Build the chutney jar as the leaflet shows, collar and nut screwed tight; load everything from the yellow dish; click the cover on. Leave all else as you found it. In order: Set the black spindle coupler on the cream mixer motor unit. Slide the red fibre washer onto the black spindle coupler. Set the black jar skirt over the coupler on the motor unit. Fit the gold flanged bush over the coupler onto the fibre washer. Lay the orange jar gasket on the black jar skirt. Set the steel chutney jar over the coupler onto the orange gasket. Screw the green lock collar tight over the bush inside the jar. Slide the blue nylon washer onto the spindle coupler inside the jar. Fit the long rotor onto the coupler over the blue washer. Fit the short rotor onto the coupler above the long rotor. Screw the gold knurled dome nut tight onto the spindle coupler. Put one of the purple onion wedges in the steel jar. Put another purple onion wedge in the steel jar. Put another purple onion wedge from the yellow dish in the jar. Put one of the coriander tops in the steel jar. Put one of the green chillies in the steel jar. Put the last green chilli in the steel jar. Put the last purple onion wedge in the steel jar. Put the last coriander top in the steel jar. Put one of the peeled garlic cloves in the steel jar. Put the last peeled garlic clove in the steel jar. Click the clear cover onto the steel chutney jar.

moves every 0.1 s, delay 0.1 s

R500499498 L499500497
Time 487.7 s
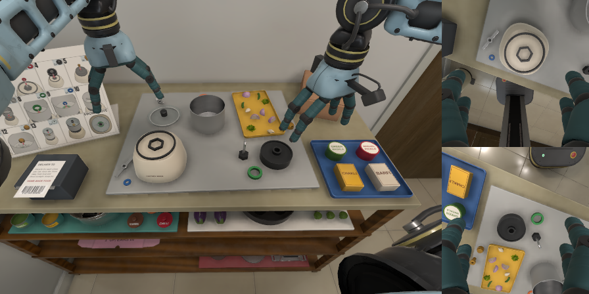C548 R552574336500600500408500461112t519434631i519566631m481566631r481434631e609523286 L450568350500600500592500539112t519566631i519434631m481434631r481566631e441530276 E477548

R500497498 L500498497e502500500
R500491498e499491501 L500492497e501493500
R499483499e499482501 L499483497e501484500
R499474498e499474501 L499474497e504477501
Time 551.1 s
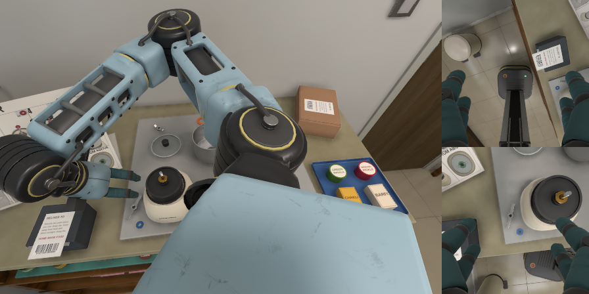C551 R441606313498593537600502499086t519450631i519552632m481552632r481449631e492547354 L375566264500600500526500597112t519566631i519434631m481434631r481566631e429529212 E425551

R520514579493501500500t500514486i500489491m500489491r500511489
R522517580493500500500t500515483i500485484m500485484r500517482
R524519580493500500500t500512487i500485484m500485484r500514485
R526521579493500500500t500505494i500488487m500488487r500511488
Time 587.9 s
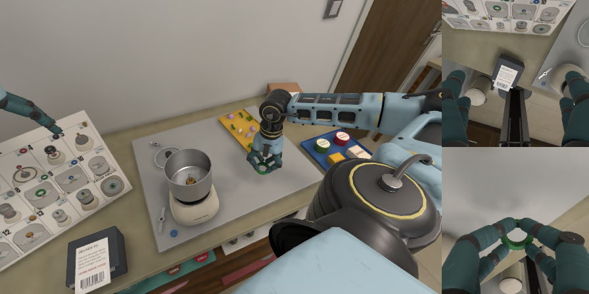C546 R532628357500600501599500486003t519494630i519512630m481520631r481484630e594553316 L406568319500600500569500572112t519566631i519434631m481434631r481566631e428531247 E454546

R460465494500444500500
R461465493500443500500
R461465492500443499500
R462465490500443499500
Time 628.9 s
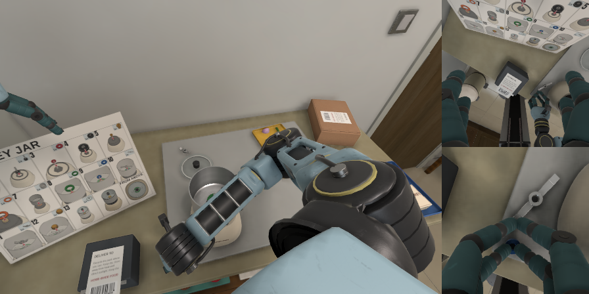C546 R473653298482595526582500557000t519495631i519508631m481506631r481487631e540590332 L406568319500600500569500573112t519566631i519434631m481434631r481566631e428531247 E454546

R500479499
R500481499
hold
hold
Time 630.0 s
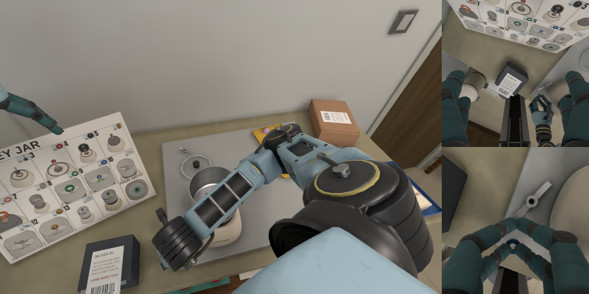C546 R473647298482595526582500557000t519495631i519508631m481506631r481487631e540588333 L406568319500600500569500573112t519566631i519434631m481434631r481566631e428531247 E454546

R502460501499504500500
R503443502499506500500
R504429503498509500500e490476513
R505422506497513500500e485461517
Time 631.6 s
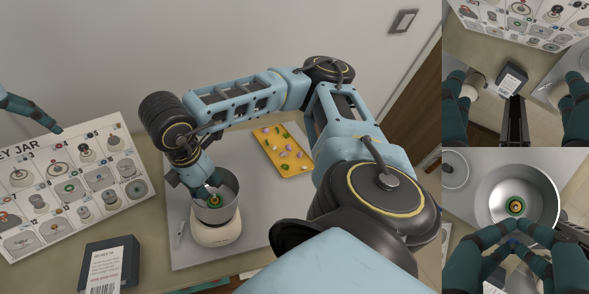C546 R493603319520597513564497423000t519495631i519509630m481506631r481487631e553554342 L406568319500600500569500573112t519566631i519434631m481434631r481566631e428531247 E454546

R515521513505529495500
R510519508504519497500
R505513503
hold
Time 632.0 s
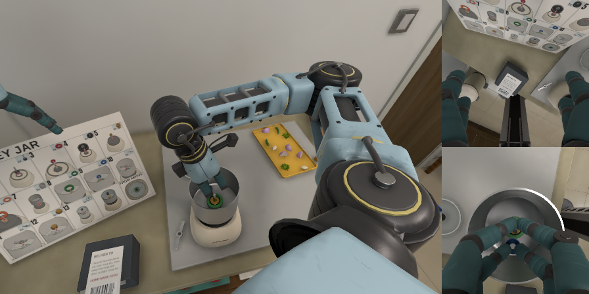C546 R498609323529595510536499407000t519495631i519508630m481506631r481487631e555556341 L406568319500600500569500573112t519566631i519434631m481434631r481566631e428531247 E454546

hold
hold
hold
R505504498
R509509497
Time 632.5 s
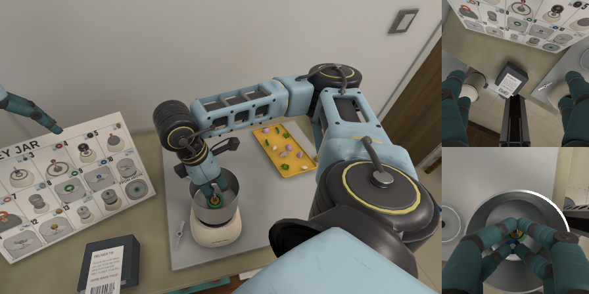C546 R499610323529595510534499406000t519495631i519508630m481506631r481487631e555556341 L406568319500600500569500573112t519566631i519434631m481434631r481566631e428531247 E454546

R509512497
R507514497501500500500
R504517498
R501521498
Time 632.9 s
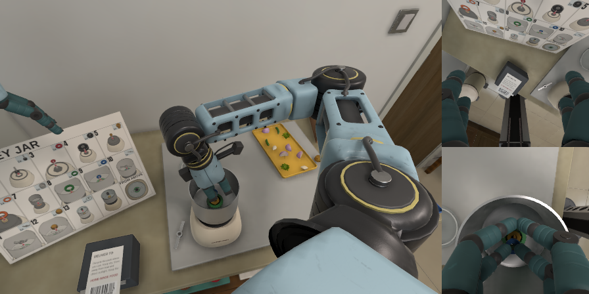C546 R501614323529595510534500406000t519495631i519508630m481506631r481487631e558558341 L406568319500600500569500573112t519566631i519434631m481434631r481566631e428531247 E454546

R500521498
R500518498
R501513499
Rm500495498
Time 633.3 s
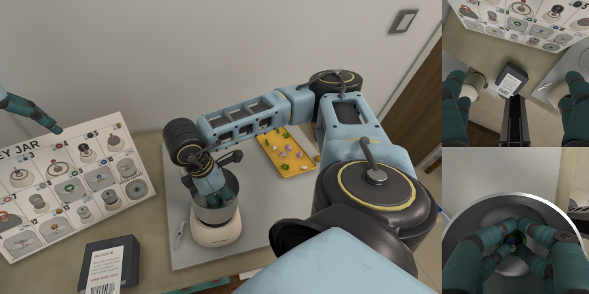C546 R501620323529595510534500406000t519495631i519508630m481506631r481487631e557560341 L406568319500600500569500573112t519566631i519434631m481434631r481566631e428531248 E454546

Rt500499500i500499500m500498499r500503499
Rt500493500i500504500m500504500r500500499
Rt500489500i500507501m500508500r500498500
Rm500509500
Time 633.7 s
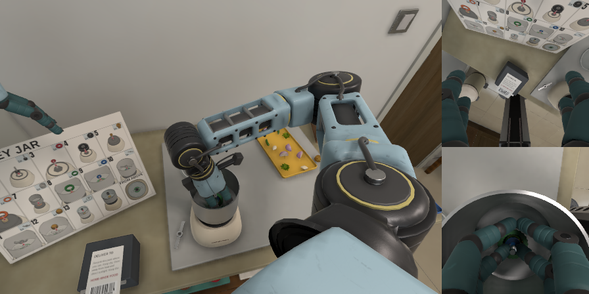C546 R501622323529595510534500406003t519491631i519510631m481508631r481487631e558560340 L406568319500600500569500573112t519566631i519434631m481434631r481566631e428531248 E454546

Rm500506500
Ri500502500
Rt500501500
Rt500501500
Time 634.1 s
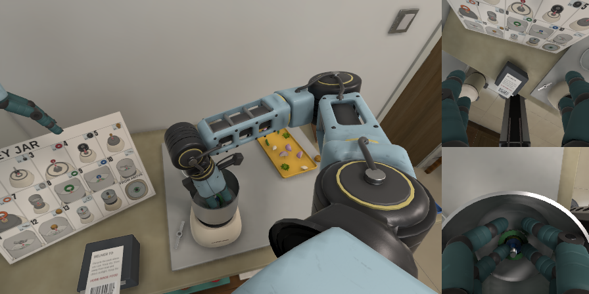C546 R501622323529595510534500406014t519484631i519514631m481515631r481485631e557560340 L406568319500600500569500573112t519566631i519434631m481434631r481566631e428531247 E454546

hold
hold
R500490498
R500479498t500496500i500506500m500504500r500496500
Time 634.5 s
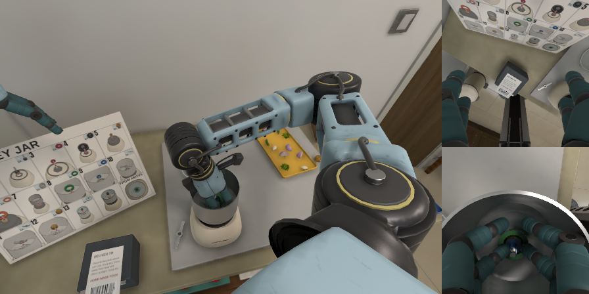C546 R501622323529595510534500406013t519485631i519515631m481515631r481485631e557560340 L406568319500600500569500573112t519566631i519434631m481434631r481566631e428531247 E454546

R499462497499497500500
R497451497497491500500i500506500m500503500
R492455495492476500500i500501500r500498500
R487465493487460499500e491488504
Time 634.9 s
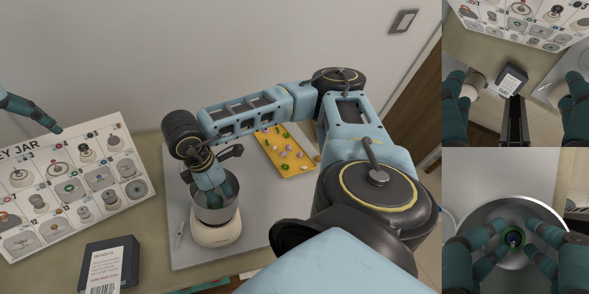C546 R501610323528595510539498408023t519481631i519520631m481519631r481482631e557556341 L406568319500600500569500573112t519566631i519434631m481434631r481566631e428531247 E454546

R483476491484447499500e488492504
R481483490483441499500e485493504
R480486489483438500500
R480489489483437501500
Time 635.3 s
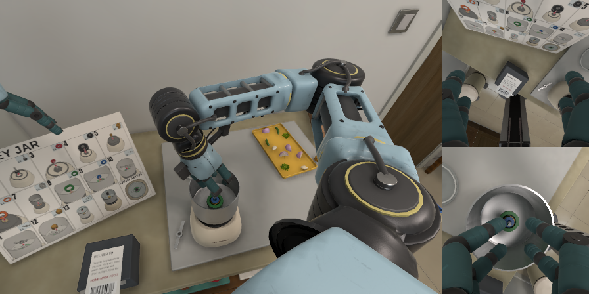C546 R496603321524597508580485443022t519481631i519519631m481519631r481481631e553554342 L406568319500600500569500573112t519566631i519434631m481434631r481566631e428531247 E454546

R481492489484436501500
R481496490485436502500
R480499490486435502500
R480500490487435503500
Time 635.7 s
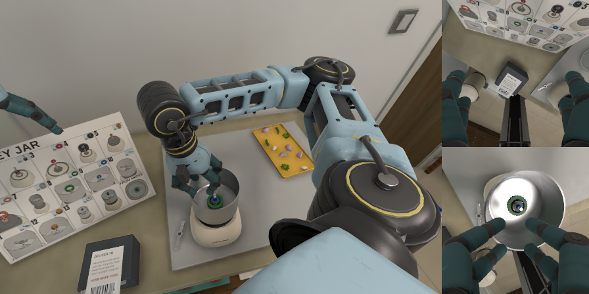C546 R489601318518598506598481510022t519481631i519519631m481519631r481481631e549554343 L406568319500600500569500573112t519566631i519434631m481434631r481566631e428531247 E454546

R480501489488435503500
R480501489489435504500e488502501
R480502489490435504500e487501501
R480502490491435505500e490502501
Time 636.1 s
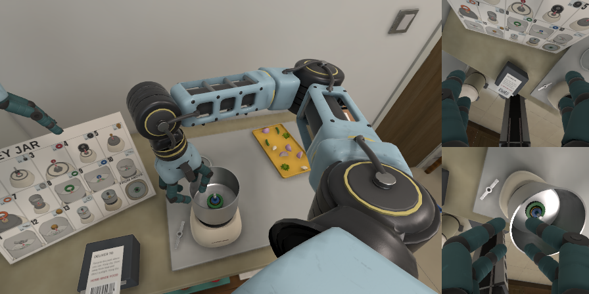C546 R483601315512599503568490573022t519481631i519519631m481519631r481481631e545555343 L406568319500600500569500572112t519566631i519434631m481434631r481566631e428531247 E454546

R480503490492435505500e489503501
R481507490493436505500e488505500
R482520490495439505500e490508500
R483534491496444505500e492516499
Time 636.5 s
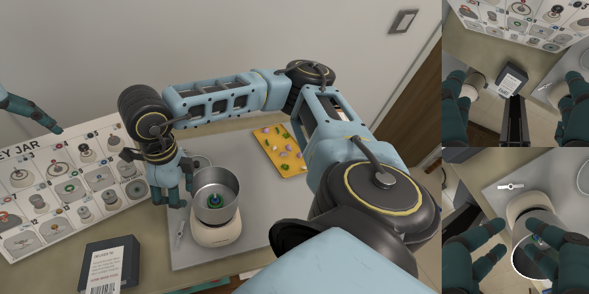C546 R476603312506600500505499600022t519481631i519519631m481519631r481481631e542556343 L406568319500600500569500573112t519566631i519434631m481434631r481566631e428531247 E454546

R485550492497451505500e494520498
R488562493498457505500
R490569493498461505500
R491570493499465505500
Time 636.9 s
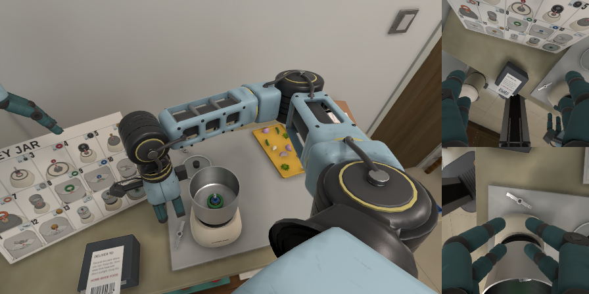C546 R471619310502600498454502589022t519481631i519519631m481519631r481481631e540563342 L406568319500600500569500573112t519566631i519434631m481434631r481566631e428531247 E454546

R492565494499470504500
R494557495500475504500
R496545496500483503500
R498533497500490502500
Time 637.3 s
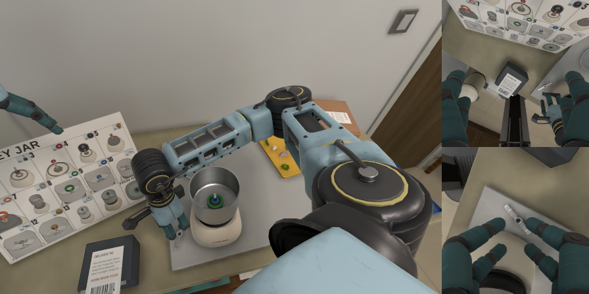C546 R469638309499600497428501569022t519481631i519519631m481519631r481481631e538571341 L406568319500600500569500573112t519566631i519434631m481434631r481566631e428531247 E454546

R499520498500495501500
hold
hold
hold
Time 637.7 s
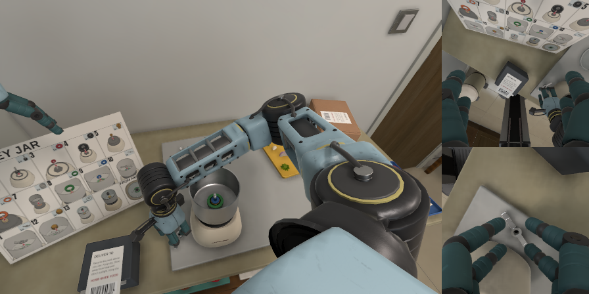C546 R468645308498600497424500565022t519481631i519519631m481519631r481481631e537572340 L406568319500600500569500573112t519566631i519434631m481434631r481566631e428531247 E454546

hold
hold
R500507499
R500515500
R500522500
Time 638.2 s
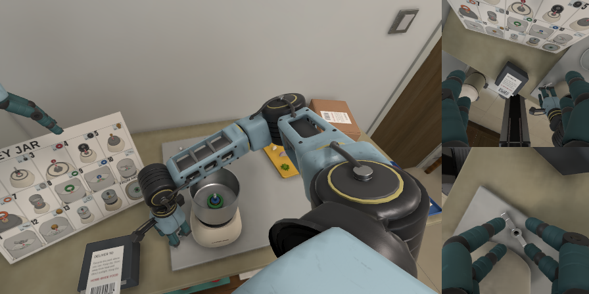C546 R468646308498600497424500565022t519481631i519519631m481519631r481481631e537573340 L406568319500600500569500573112t519566631i519434631m481434631r481566631e428531247 E454546

R500524500
R501522500
R501518499
hold
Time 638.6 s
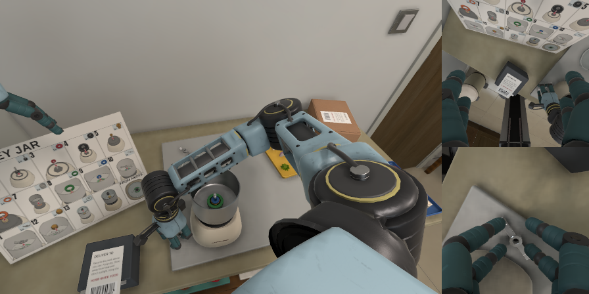C546 R468654309498600497424500565022t519481631i519519631m481519631r481481631e537576339 L406568319500600500569500573112t519566631i519434631m481434631r481566631e428531247 E454546

R500505498
hold
hold
R500500499
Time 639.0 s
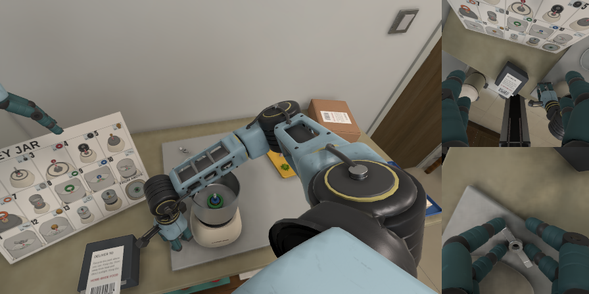C546 R468656309498600497424500565022t519481631i519519631m481519631r481481631e536577339 L406568319500600500569500573112t519566631i519434631m481434631r481566631e428531247 E454546

Rt500505500i500495500m500495500r500505500
hold
Rt500505500i500495500m500495500
Rt500505500i500495500m500495500r500505500
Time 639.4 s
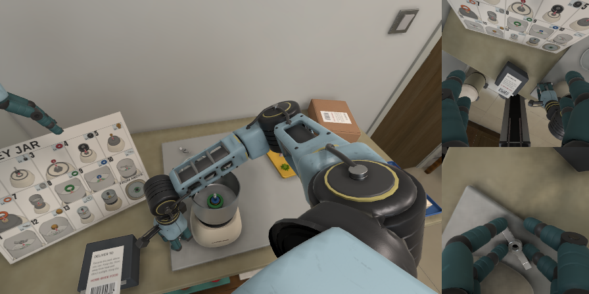C546 R468656309498600497424500565014t519485631i519516631m481516631r481484631e536577339 L406568319500600500569500573112t519566631i519434631m481434631r481566631e428531247 E454546

Rt500505500i500495500m500499500r500499500
Rt500505500i500495500
Rt500505500i500495500m500500499r500500499
Rt500505500i500495500
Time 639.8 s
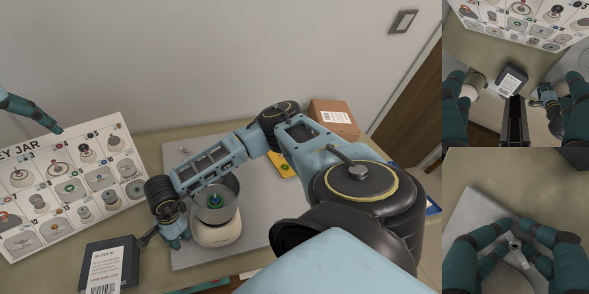C546 R468656309498600497424500565003t519491631i519510631m481515632r481483631e536577339 L406568319500600500569500573112t519566631i519434631m481434631r481566631e428531247 E454546

Rt500504500i500495500r500501500
Rt500501499i500497499m500496499r500504499
Rt500504497i500493496m500490497r500509497
Rt500505497i500491495m500489496r500510496
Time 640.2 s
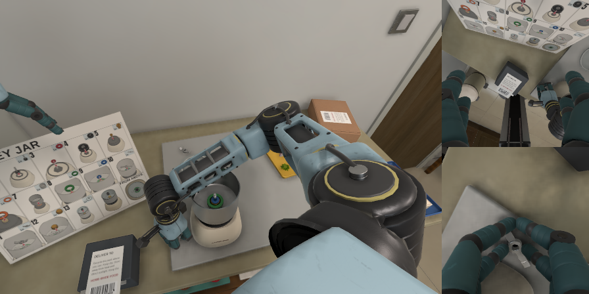C546 R468656309498600497424500565000t519494631i519507631m481514631r481485631e536577339 L406568319500600500569500573112t519566631i519434631m481434631r481566631e428531247 E454546

Rt500504498i500494496m500492497r500507497
Ri500494497
Rt500502500i500497499m500500501r500499501
hold
Rt500502499
hold
